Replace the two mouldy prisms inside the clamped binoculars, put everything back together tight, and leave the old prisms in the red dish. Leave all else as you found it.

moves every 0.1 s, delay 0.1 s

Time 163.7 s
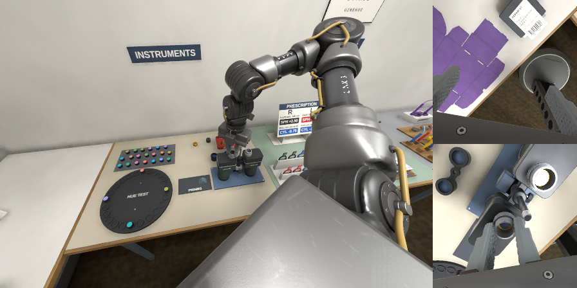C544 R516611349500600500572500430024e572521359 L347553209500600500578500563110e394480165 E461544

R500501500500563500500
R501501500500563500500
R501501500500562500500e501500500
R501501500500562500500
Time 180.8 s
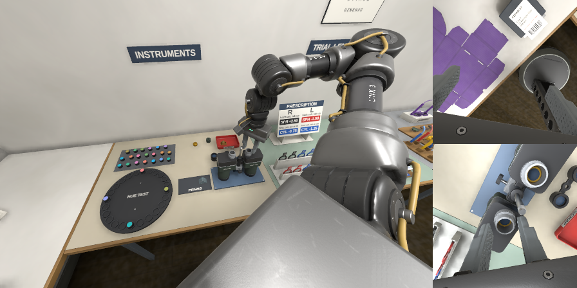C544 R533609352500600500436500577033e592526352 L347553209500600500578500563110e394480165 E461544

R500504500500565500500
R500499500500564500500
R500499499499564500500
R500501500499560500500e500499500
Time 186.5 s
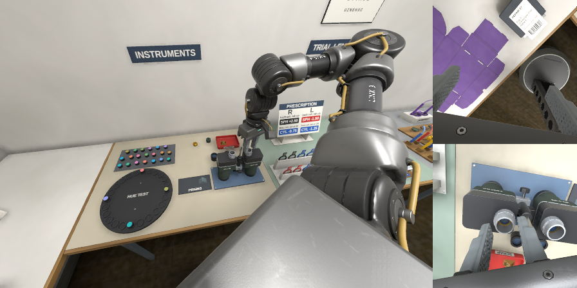C544 R533608352500600500406500466033e593526352 L347553209500600500578500563110e394480165 E461544

R500500500500564500500
R500500500500564500500
R500501500499563500500e499498499
R500503500500564500500
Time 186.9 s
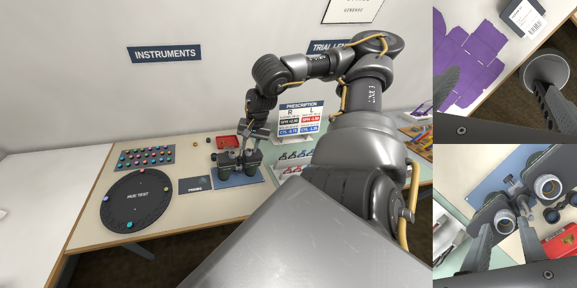C544 R533608352500600500414500551033e593526352 L347553209500600500578500563110e394480165 E461544

R500507500500565500500
R501508499499564500500
R500503500499564500500e499499500
R500499500500563499500
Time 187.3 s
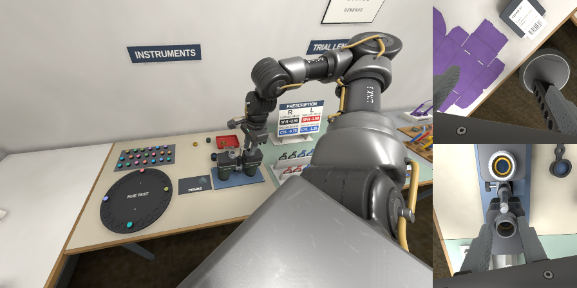C544 R533610352499600500487500599033e593527352 L346553209500600500578500563110e394480165 E461544

R500498500500564499500
R500501500500560500500e500500500
R500504500500553500500
R500504500500538500467
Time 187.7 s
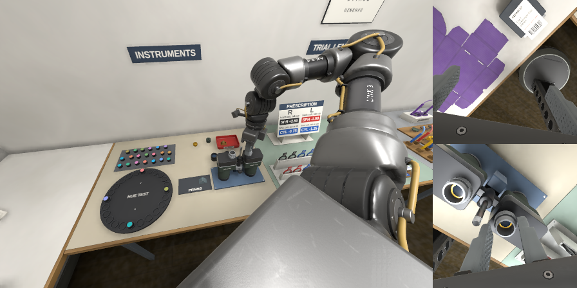C544 R534611352500600500565500576033e592526353 L347553209500600500578500563110e394480165 E461544

R500502500500519500500
hold
R500500500500501500500
R500500500500487500500
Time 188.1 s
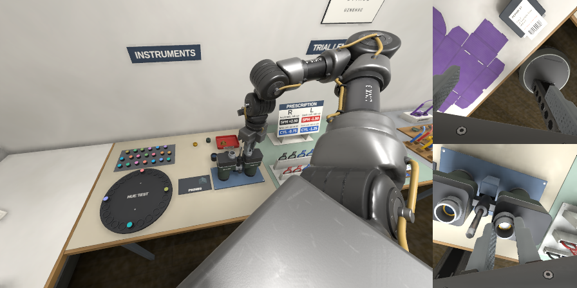C544 R533611352500600500577500564024e592526353 L347553209500600500578500563110e394480165 E461544

R500500500500464500500
R500500500500445501500e501498498
R500500499500439501500
R500499499500437500500
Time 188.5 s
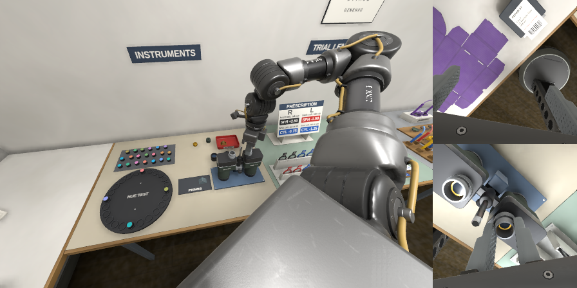C544 R533611352500600500524500597024e592526353 L346553209500600500578500563110e394480165 E461544

R500499499500437500500
R500500499500438500500e500501500
R500500499500438500500
R500500499500438500500
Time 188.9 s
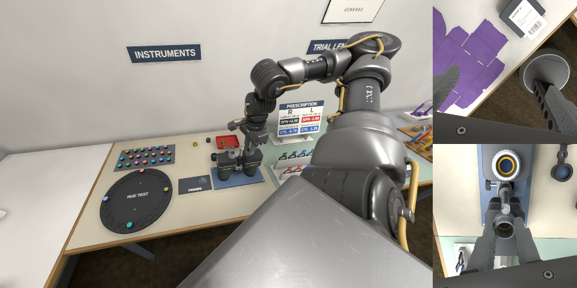C544 R533611352500600500440500580024e592527353 L346553209500600500578500563110e394480165 E461544

R500500499500438500500e500499500
R500500499500438500500
R500500499500437500500
R500500499500437500500e501500500
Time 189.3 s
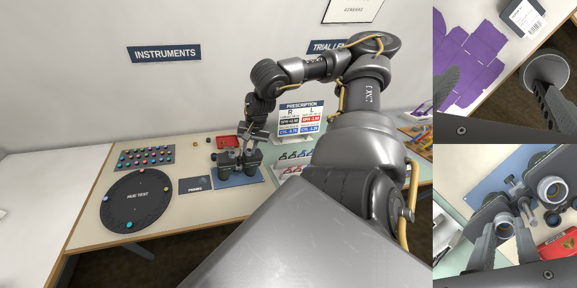C544 R533611352500600500400500506024e592527353 L347553209500600500578500563110e394480165 E461544

R500500499500438500500
R500500499500437500500
R500500499500437500500e501502501
R500500499500438500500
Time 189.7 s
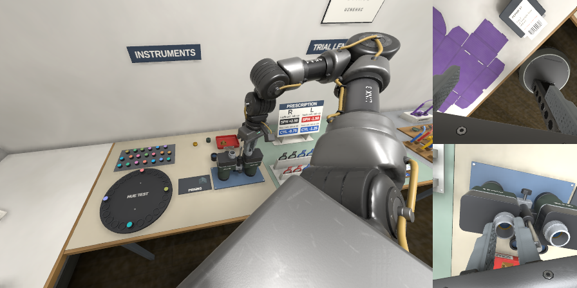C544 R533611352500600500432500427024e592527353 L347553209500600500578500563110e394480165 E461544

R500500499500438500500e501499500
R500500499500437500500
R500500499500437500500
R500500499500438501500e502501499
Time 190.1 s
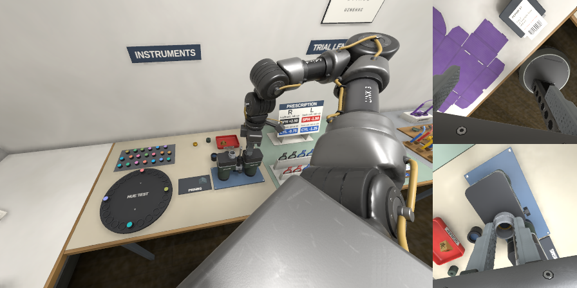C544 R533611352500600500512500401024e592528353 L347553209500600500578500563110e394480165 E461544

R500500499500438501500
R500500499500438500500
R500499500500437500500e500501500
R500499500500450500500
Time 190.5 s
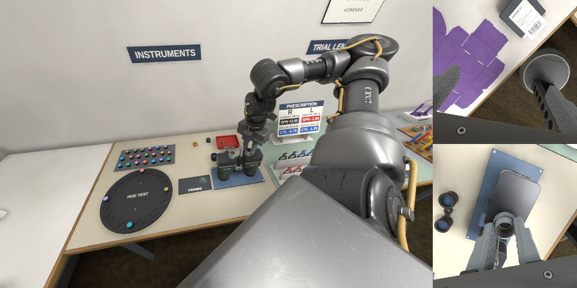C544 R533611352500600500584500445024e592528353 L347553209500600500578500563110e394480165 E461544

R500500500500474500500
hold
hold
hold
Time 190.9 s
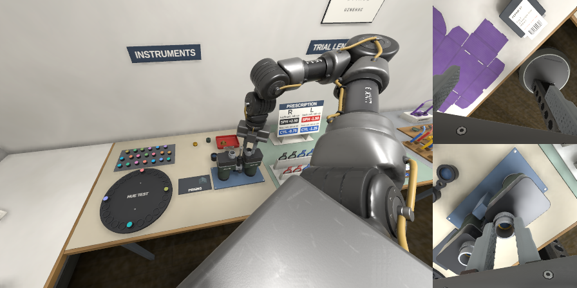C544 R533611352500600500594500466024e592528353 L347553209500600500578500563110e394480165 E461544

R500500500500500500510
R500500500500500500509
hold
hold
R500498500500513500500
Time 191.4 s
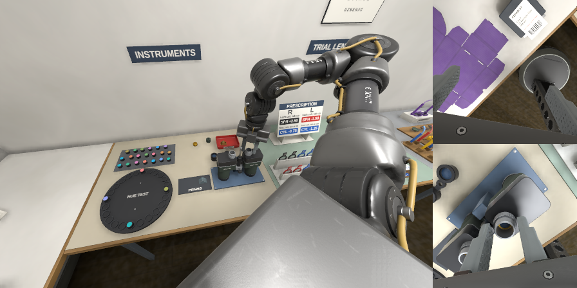C544 R533611352500600500594500466033e592528353 L347553209500600500578500563110e394480165 E461544

R500495499500537500500e501495498
R500496499500556500500e501497499
R500500500500563500500e500499500
R500502500500564500500
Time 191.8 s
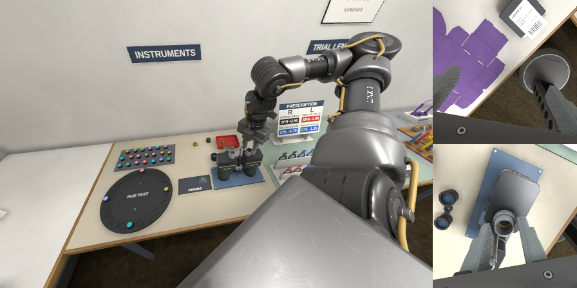C544 R533610352500600500554500416033e592528353 L347553209500600500578500563110e394480165 E461544

R500500501500564500500
R500496500500564500500e501496498
R500494500500563500500e501495498
R500493500500564500500e501495498
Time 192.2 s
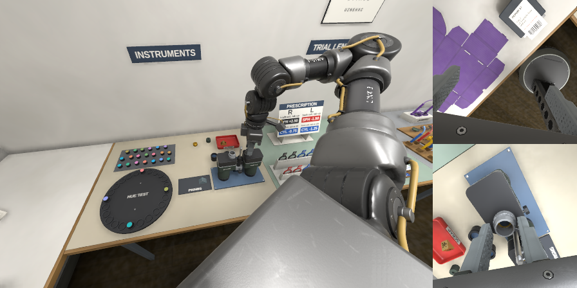C544 R533609352500600500468500405033e593526352 L347553209500600500578500563110e394480165 E461544

R500496499500565500500e500497499
R500499500500564500500e500498499
R500501500500564500500
R500500500499563500500
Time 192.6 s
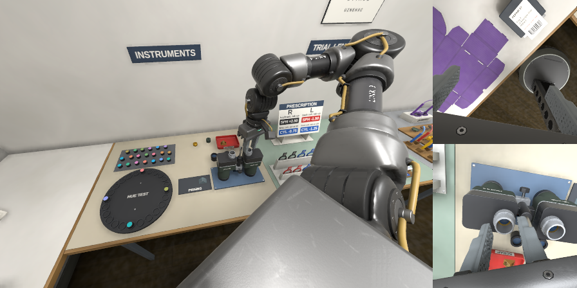C544 R533608352500600500406500467033e593526352 L347553209500600500578500563110e394480165 E461544

R501500500499563500500e500498499
R500500500500564500500
R500500500500564499500
R500503499500563500500e499499500
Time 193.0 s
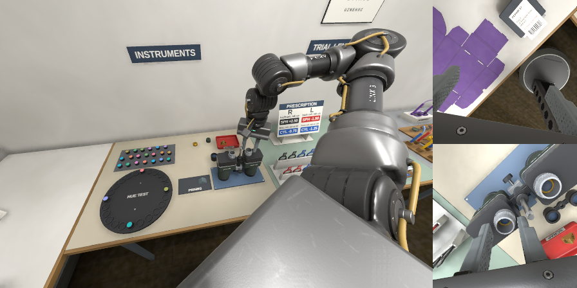C544 R533608352500600500415500552033e593526352 L346553209500600500578500563110e394480165 E461544

R500507500500563500500
R500507500500564500500
R500503500499564500500
R500499500500564500500e500499500
